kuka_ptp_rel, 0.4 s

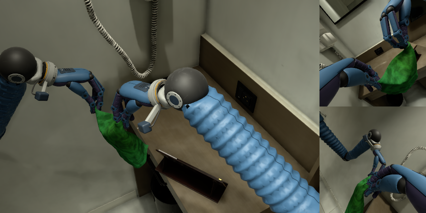R joints 60 57 -37 132 98 -65 7, 505 -138 282, -3 34 -94, 43 86 29, 0, tips 14 35 144, 25 47 143, 6 47 142, -10 42 137. L joints 52 21 -32 130 52 -97 37, 568 -9 239, 2 -28 -96, -81 56 -18, 0, tips 15 -35 144, 24 -48 143, 7 -47 143, -10 -42 138. Torso joints 357. Camera 52 -406 846, 66 25 -71, 31 -95 -5

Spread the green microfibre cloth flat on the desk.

R: PTP_REL {A1 0.92, A2 -0.30, A3 -3.05, A4 2.17, A5 -17.15, A6 0.46, A7 17.37}
L: PTP_REL {A1 1.60, A2 0.96, A3 -2.00, A4 0.30, A5 -7.93, A6 1.68, A7 -1.25}
L: GRIP(0.4)
